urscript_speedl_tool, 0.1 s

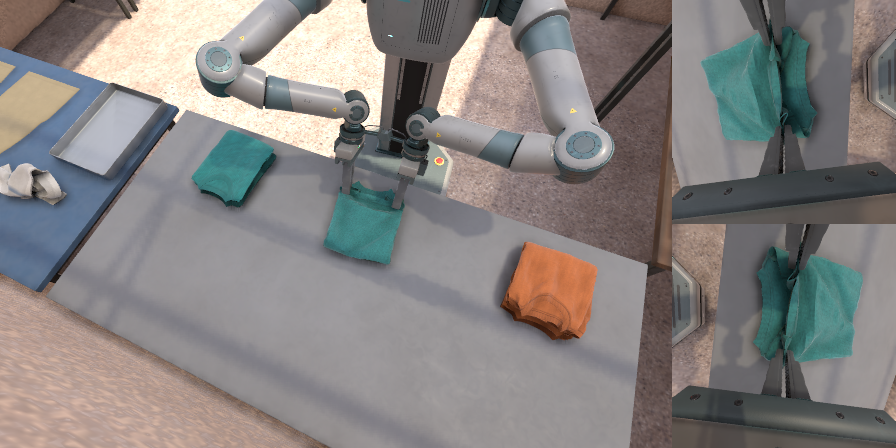R -22 941 536, -11 90 -43, -33 -44 -84, 6. L 128 941 480, -19 90 -40, 28 44 85, 4. Base. Camera 979, -5 91 40, 100 6 0

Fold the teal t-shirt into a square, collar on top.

speedl(in_tool([0.003, -0.017, -0.004, 0.00, 0.00, 0.00]), a=5) # right
rq_move(241) # right
speedl(in_tool([0.004, 0.009, -0.007, 0.00, 0.00, 0.00]), a=5) # left
rq_move(255) # left
set_base([0.000, 0.000, 0.00])
